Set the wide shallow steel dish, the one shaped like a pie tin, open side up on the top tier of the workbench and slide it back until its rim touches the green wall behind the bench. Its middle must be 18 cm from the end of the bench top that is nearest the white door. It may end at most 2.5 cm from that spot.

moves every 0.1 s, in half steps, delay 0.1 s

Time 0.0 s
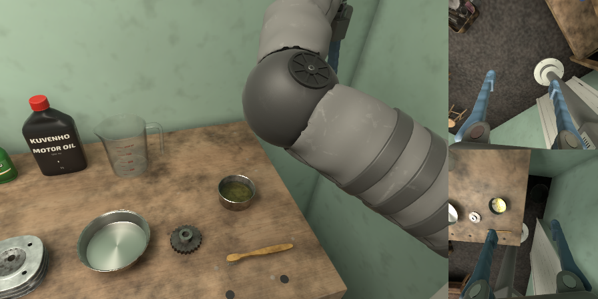C540 R545581393500600500584500555124e518541318 L429587158500600500552500585124e465540232

hold
R497502500
R490512501498498501500
R477528501495496504500e499500496
R459548500492494506500e499496493
R438568497491492510500e498494488
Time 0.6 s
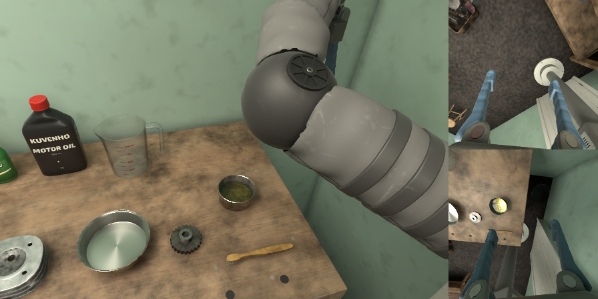C540 R543583393499600499583501556124e517541318 L429587158500600500552500585124e465540232

R416586492490490513500e496496485
R393602485488490517500e493498482
R370612472485490520500e493496480
R352616457485492523500e492498478
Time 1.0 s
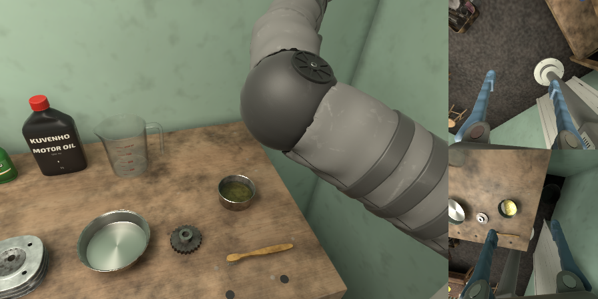C540 R527599392491599491579512560124e517540315 L429587158500600500552500585124e465540232

R336616441485494526500e491496474
R328610425485496528500e491496471
R325598409483500530500e490496469
R329584400482504528500e491496471
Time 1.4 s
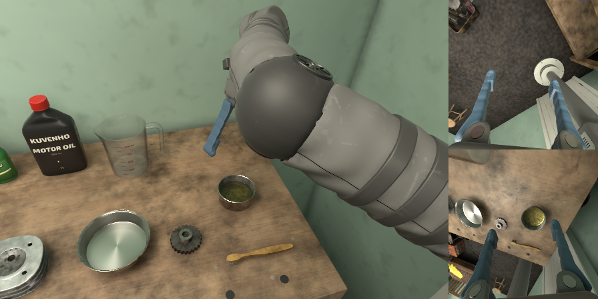C540 R499619381477596481574530561124e515540311 L429587158500600500552500585124e465540232

R341568396482506525500e491496471
R359552399484508524500e494494474
R382538408485508520500e496494477
R412526425487506516500e496494483
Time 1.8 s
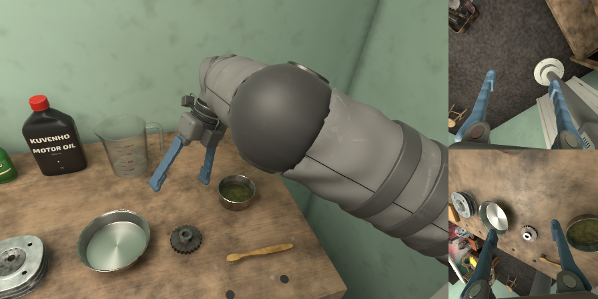C540 R475630366465590473570544555124e514540308 L429587158500600500552500585124e465540232

R441516448491504510500e498496488
R467506470e499498493
Re500498497
hold
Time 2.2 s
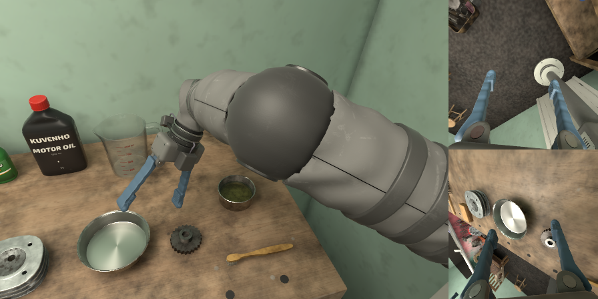C540 R463633355458585469569553550124e513539305 L429587158500600500552500585124e465540232

hold
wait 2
R497508500500500500460
R495518497500500500460
R492532494500500500460
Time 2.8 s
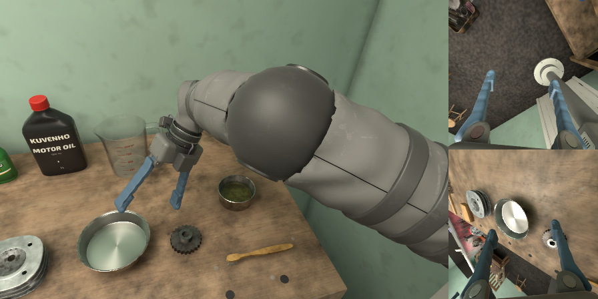C540 R462634355457585469568553550124e513540305 L429587158500600500552500585124e465540232

R491540492
R490546491500500500460
R488548489500502500460
R488548489500502500460
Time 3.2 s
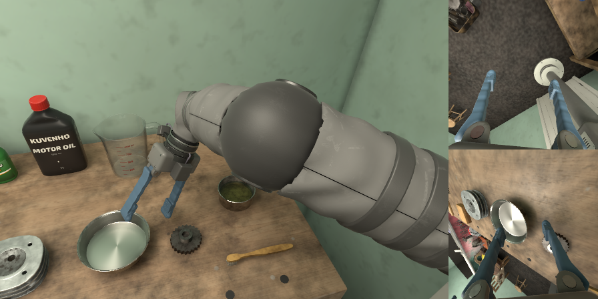C540 R460641353457585468568553550084e512545305 L429587158500600500552500585124e465540232

R490544491500500500460
R491536492500500500460e495520504
R492526494500500500482
R496516495
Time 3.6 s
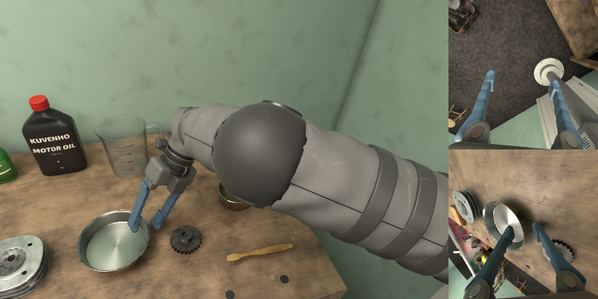C540 R458648351457585468569553550044e510549305 L429587158500600500552500585124e465540232

R499508498
hold
R500500500501500502466
hold
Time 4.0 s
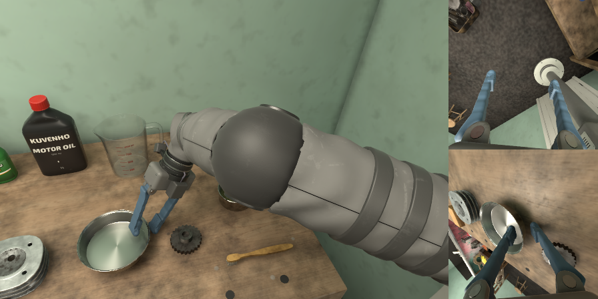C540 R458650351457585469569553550034e510550305 L429587158500600500552500585124e465540232

hold
hold
R501496502
R501482502
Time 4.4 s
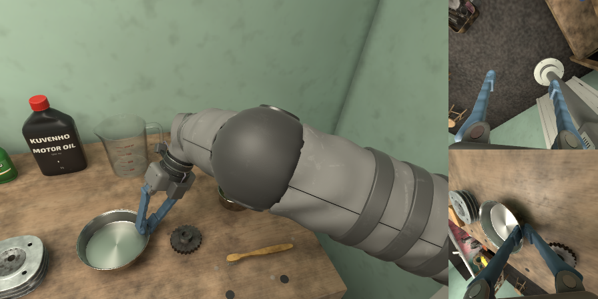C540 R458650351457585469568553550003e510549305 L429587158500600500552500585124e465540232

R500464500
R497438500
R499420498
R501418502e514450491
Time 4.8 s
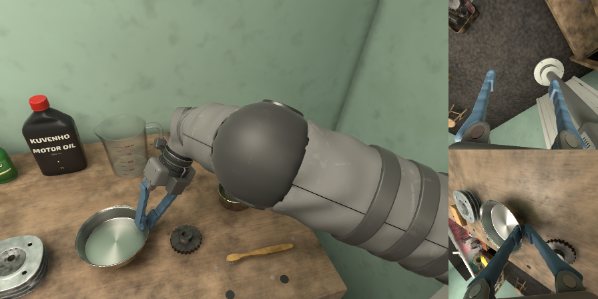C540 R458643351457585469569553550003e511545303 L429587158500600500552500585124e465540232

R501428502
R500456500
R500478500
hold
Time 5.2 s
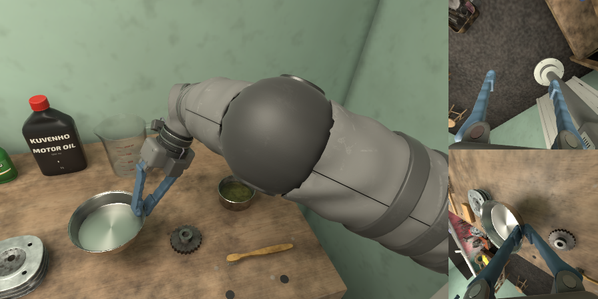C540 R458633351457585469569553550003e512539301 L429587158500600500552500585124e465540232

R500496500498500501500
R500498500
R503498503
R517498512
R536498522498502501500
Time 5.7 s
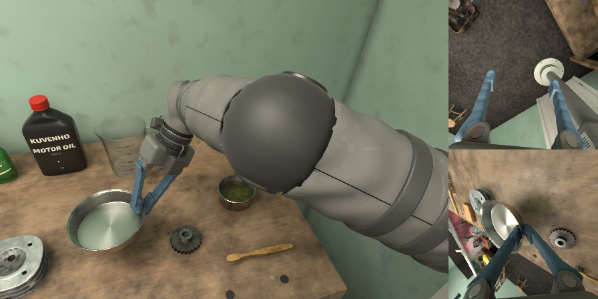C540 R458632351457585469569553550003e513539302 L429587158500600500552500585124e465540232

R564498540498510501500
R588500552498518501500e519474529
R601500562498528501500e521470529
R606498565498536501500e520472527
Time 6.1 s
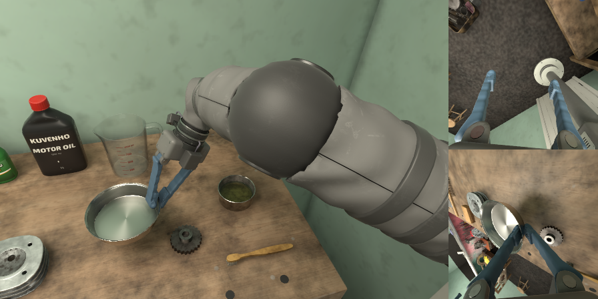C540 R467632357456585471571553547003e514537305 L429587158500600500552500585124e465540232

R602498569500544500500e518478524
R596500571499546498500e516484526
R585500575499546498500e513492528
R579498580500546500500e513498531
